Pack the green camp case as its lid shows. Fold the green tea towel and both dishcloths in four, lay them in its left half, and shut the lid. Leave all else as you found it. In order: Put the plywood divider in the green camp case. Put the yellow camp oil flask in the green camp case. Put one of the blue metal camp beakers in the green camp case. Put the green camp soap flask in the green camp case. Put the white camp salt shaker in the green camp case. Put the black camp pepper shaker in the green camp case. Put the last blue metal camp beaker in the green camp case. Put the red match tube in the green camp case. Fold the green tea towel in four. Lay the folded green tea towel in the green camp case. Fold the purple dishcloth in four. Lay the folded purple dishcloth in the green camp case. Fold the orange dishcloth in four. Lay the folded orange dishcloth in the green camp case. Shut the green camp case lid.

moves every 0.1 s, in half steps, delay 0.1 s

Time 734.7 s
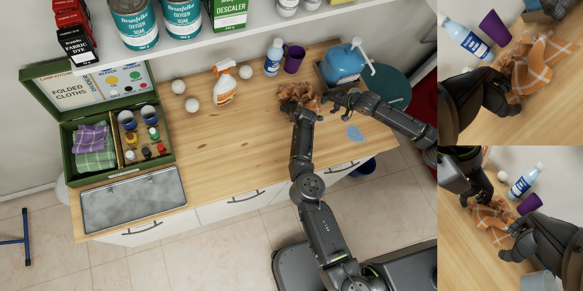C569 R617777403497600504443495582038t512514604i518565605m504565605r490565602l477566592e691736336 L581793401500600501516501401035t513485604i517437605m504437605r490437602l477435592e573737304

Lt500495500i500505500m500505500r500505500l500505500
Lt500494500i501506500m500505500r500505500l500505500
L500506494t500494500i501507500m500505500r500505500l500505500
Lt500493500i500506500m500505500r500505500l500505500
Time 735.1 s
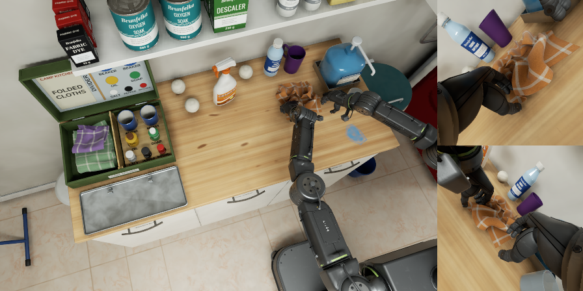C569 R617777403497600504443495582038t512514604i518565605m504565605r490565602l477566592e691736336 L581793401500600501516501401029t513483605i517441606m504442605r490443602l477442592e573736304

Lt500492499i500507499m500505500r500505500l500505500
Lt500493499i500507499m500505500r500505500l500505500
Lt500493499i500506500m500505500r500505500l500505500
Li500505500m500505500r500505500l500505500
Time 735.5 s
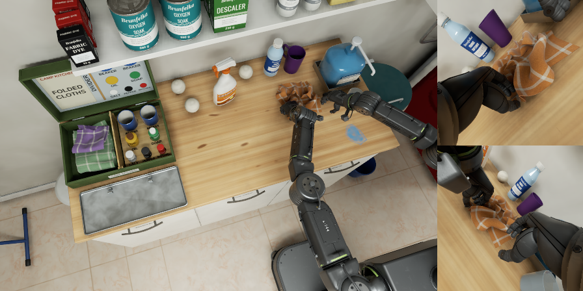C569 R617777403497600504443495582038t512514604i518565605m504565605r490565602l477566592e691736336 L581793401500600501516501401016t512477605i518448605m504449605r490449602l477448592e573736304

Lt500495500i500505500m500505500r500506500l500505500
L500508494t500496500i500506500m500505500r500506500l500505500
Lt500496500i500505500m500505500r500506500l501505500
Lt500495500i500506499m500505500r500506500l501505500
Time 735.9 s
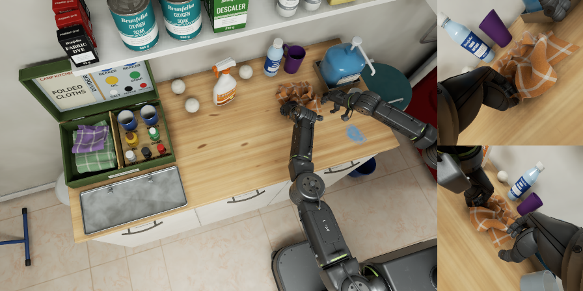C569 R617777403497600504443495582038t512514604i518565605m504565605r490565602l477566592e691736336 L581793401500600501516501401004t513470605i518454606m504455605r490456603l476454592e573736304

L500506494t500494500i500501499m500505500l500505500
Lt500493500m500505500l500503500
L500508494t500494498i499504499m500502499
Lt501489496i499508498m500503498
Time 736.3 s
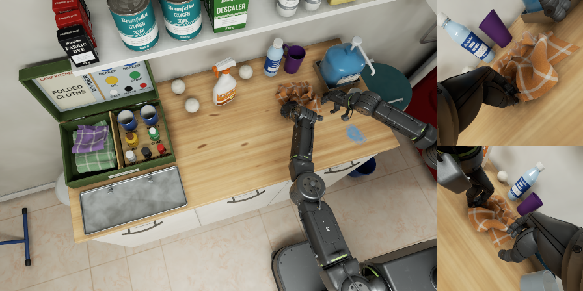C569 R617777403497600504443495582038t512514604i518565605m504565605r490565602l477566592e691736336 L581792401500600501516501401000t513469606i518455606m504459606r490462603l476460592e573736304

L500508494t501485495i499511497m500505498
Lt501485495m500505498
hold
hold
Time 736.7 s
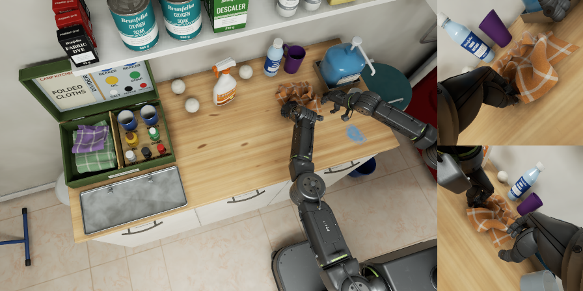C569 R617777403497600504443495582038t512514604i518565605m504565605r490565602l477566592e691736336 L581793401500600501516501401000t512469605i518457606m503459606r490462603l477460592e573736304

hold
hold
hold
Lt501485495
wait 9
L498504494t502482494i499509496m501504498
L498500494t503474489i498514494m501506497
L496496495t503470486i498517493m501508496
L496490495t503471485
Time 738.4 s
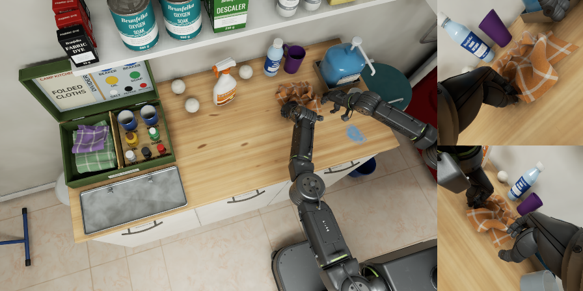C569 R617777403497600504443495582038t512514604i518565605m504565605r490565602l477566592e691736336 L581793401500600501516501401000t513467605i519457606m503460605r490462603l477460592e573736304

L493486492t503470485i497518492m502508496
L492484490503500501500
L489482487503504501500
L484482484504508501500
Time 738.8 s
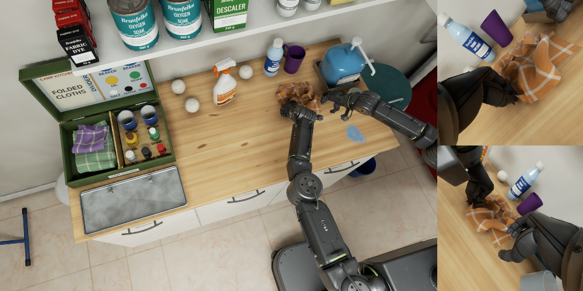C569 R617777403497600504443495582038t512514604i518565605m504565605r490565602l477566592e692736336 L580791401500600501516501401000t512467605i517457606m502462605r490462603l477460592e570735303

L481482481504510501500
L479482480504510501500
L479484482502510499500
L482486483502510499500
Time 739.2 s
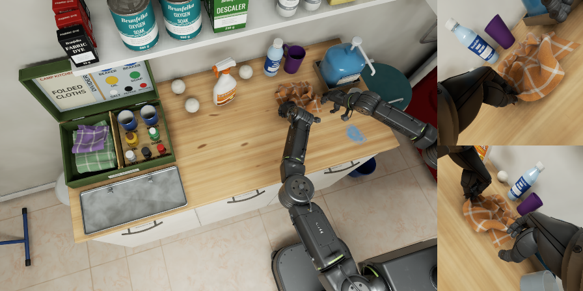C569 R617777403497600504443495582038t512514604i518565605m504565605r490565602l477566592e692736336 L577788398499600503511504401000t512467605i517457606m502462605r490462603l477460592e562733300

L485488486502508499500
L490492489
L493494492
hold
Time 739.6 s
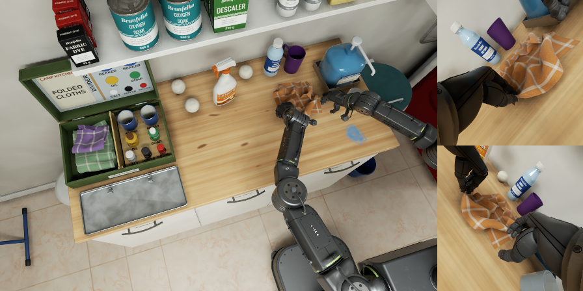C569 R617777403497600504443495582038t512514604i518565605m504565605r490565602l477566592e692736336 L574786396499600505506505400000t512467605i517457606m502462605r490462603l477460592e557733298

hold
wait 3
L501500497
hold
hold
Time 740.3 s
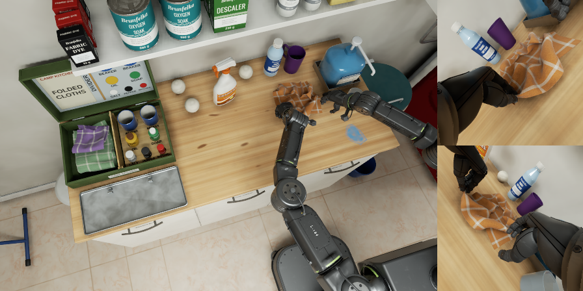C569 R617777403497600504443495582038t512514604i518565605m504565605r490565602l477566592e692736336 L573786396499600505506505400000t512466605i517457606m502462605r490462603l477460592e557733298

L501498497
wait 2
R498506501500508500500t500501500i500499500m500499500r500499500l500499500
R496514506497516499500t500505500i500498500
R491524511497528499500t500501500i500499500r500499500
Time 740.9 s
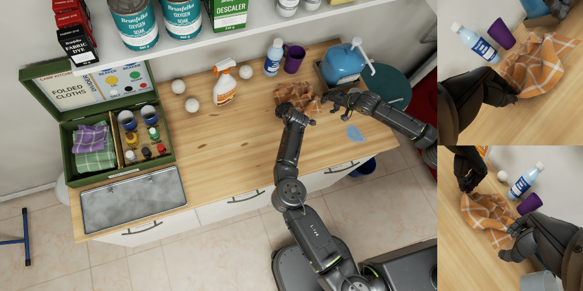C569 R617777403497600504444495582038t512514604i518564605m504564605r490565602l477566592e691736336 L573786396499600505506505400000t512466605i517457606m502462605r490462603l477460592e557733298

R490532514497534499500e448502496
R490534514497538499500
R492532513497536497500
R492526509497530499500
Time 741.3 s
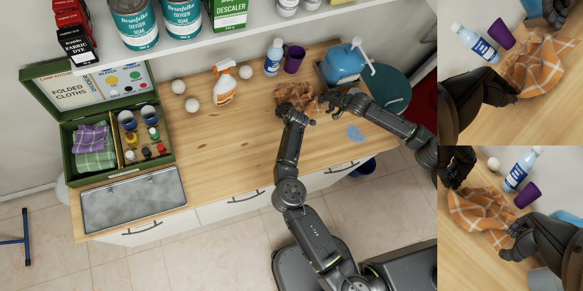C569 R615782406498600503460497592035t512516604i518563605m504564605r490564602l477566592e684736335 L573786396499600505506505400000t512466605i517457606m502462605r490462603l477460592e557733298

R494524506499522498500
R495520504500516500500
R497520503500514500500
R498518501500514500500
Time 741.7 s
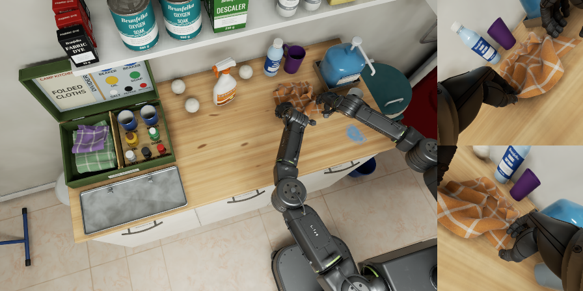C569 R613787408500600501475499597035t512516604i518563605m504564605r490564602l477566592e676738334 L573786396499600505506505400000t512466605i517457606m502462605r490462603l477460592e557733298

R498516501500512500500
R500512500500510500500
R500508500500506500500
R501504497500504500500
